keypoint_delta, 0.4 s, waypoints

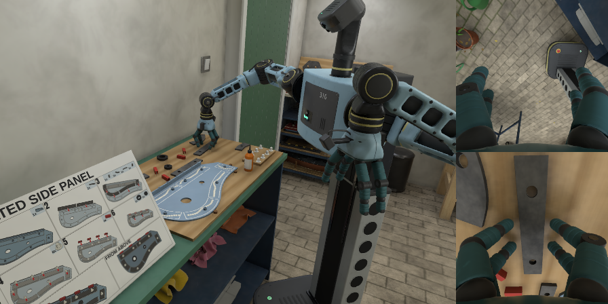R -82 589 1500, 0 100 0, 92 0 -39, 47, tips 19 -32 132, 19 32 131, -19 31 131, -19 -31 131. L 269 320 593, 0 100 0, -29 0 96, 112, tips 19 66 131, 19 -66 131, -19 -66 131, -19 66 131. Base. Camera 1444, 2 38 92, 100 -5 0

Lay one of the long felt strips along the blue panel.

R501510499504500500496501503t500501499i500500500m500500500r500500500 L500500500 B500500500
